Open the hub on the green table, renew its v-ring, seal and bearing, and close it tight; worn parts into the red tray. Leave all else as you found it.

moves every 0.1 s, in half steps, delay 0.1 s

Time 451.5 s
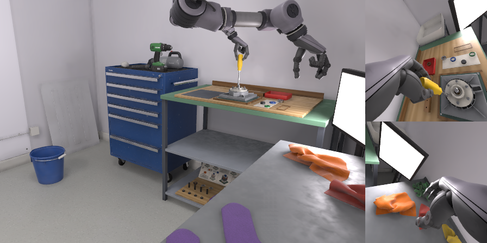C517 R613531502500600500600500497057t515510625i524583625m505583625r489540566l473538560e508480490 L594533718498600501400498498021t514473625i522438624m505436625r488457556l472460551e494474695

L500504500503382499500
L501504498503378499500
L500504500502376501500
L500504500502378501500
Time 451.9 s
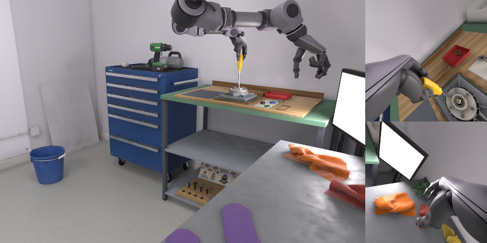C517 R613531502500600500600500497057t515510625i524583625m505583625r489540566l473538560e507480490 L594533718499600499436499423021t514473625i522438624m505436625r488457556l472460551e501486676

L498504499501378503500
L500500500503378503500
L500498500503378503500
L500496500501394503500t514462483
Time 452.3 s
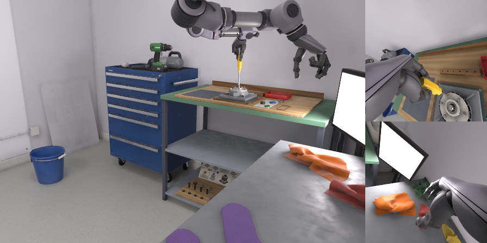C517 R613530502500600500600500497057t515510625i524583625m505583625r489540566l473538560e507480490 L594534718500600498518498402020t509472624i522438624m505436625r488457556l472460551e522488665

L497496501501442503500t520461483m500518491
L497496501501478503500t525461483
hold
Lt517461482i498524490m500516493
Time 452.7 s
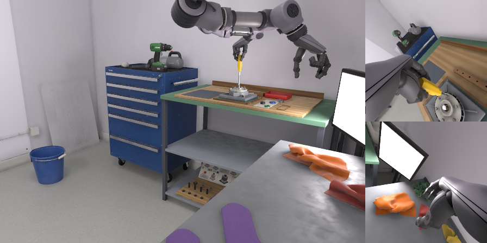C517 R613530502500600500600500497057t515510625i524583625m505583625r489540566l473538560e508480490 L594534718500600499562500421016t509470624i522438624m505440624r488457556l472460551e535484665

L502498501t504462483i498529488m500511496
Lt498463484i497531487m500506499
hold
L503500499
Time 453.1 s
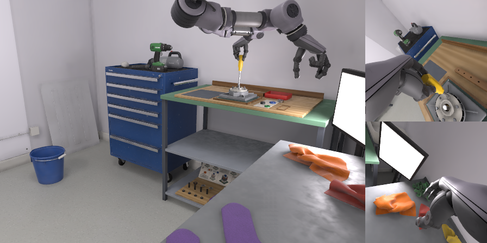C517 R613531502500600500600500497057t515510625i524583625m505583625r489540566l473538560e507480490 L594534718499600499563500422014t523469624i522434626m505446622r488457556l472460551e536484665

Lt498462482m500506497
hold
hold
hold
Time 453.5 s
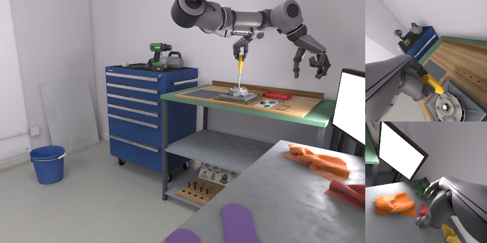C517 R613531502500600500600500497057t515510625i524583625m505583625r489540566l473538560e508480490 L594534718499600499563500422016t520470625i522434626m505445623r488457556l472460551e536484665

hold
Lt499462482i497531486
hold
hold
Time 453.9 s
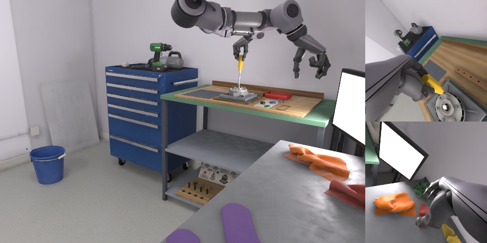C517 R613531502500600500600500497057t515510625i524583625m505583625r489540566l473538560e508480490 L594534718499600499563500422016t518470625i522434626m505443623r488457556l472460551e536484665

hold
hold
L500498500499500497500t504463483i497530487m500512495
L502494501
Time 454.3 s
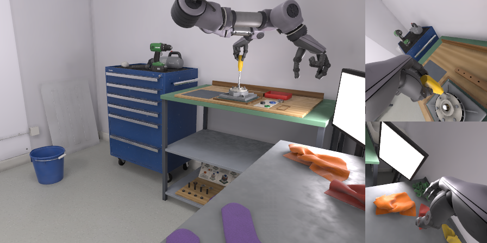C517 R613531502500600500600500497057t515510625i524583625m505583625r489540566l473538560e508480490 L594534718499600499563500422017t514469625i522434626m505441625r488457556l472460551e536484665

L502490501
L502488501
L500490500500508500500
L506496501500548500500
